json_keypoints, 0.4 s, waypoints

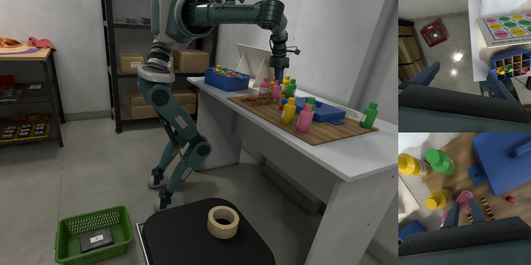R 485 -287 860, 20 -2 -98, -15 -99 -1, 26. L 483 351 1109, 1 0 -100, -26 -97 0, 110. Base. Camera -321 -1284 1119, 33 84 -43, 94 -34 7
{"right": {"points": [461.0, -284.3, 977.7, 488.7, -264.4, 860.4, 482.0, -309.7, 860.0]}, "left": {"points": [481.0, 351.5, 1229.3, 465.8, 288.1, 1109.3, 499.2, 413.8, 1109.2]}, "base": [0.0, 0.0, 0.000]}

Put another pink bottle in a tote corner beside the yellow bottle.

{"right": {"points": [460.8, -284.4, 974.8, 487.8, -269.0, 857.5, 482.4, -305.5, 857.2]}, "left": {"points": [480.9, 351.8, 1228.1, 465.6, 288.5, 1108.1, 499.0, 414.1, 1108.0]}}
